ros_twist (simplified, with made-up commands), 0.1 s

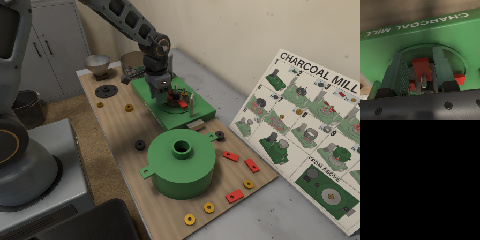R 473 123 95, 0 0 -100, -1 100 0, 35. Base. Camera 243 -420 521, 37 64 -67, 87 -50 1

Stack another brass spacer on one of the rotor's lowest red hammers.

twist: {linear: {x: -0.081, y: 0.074, z: 0.059}, angular: {x: 0.00, y: 0.00, z: 0.00}}
gripper: {position: 0.035}
cmd_vel: {linear: {x: 0.000, y: 0.000}, angular: {z: 0.00}}
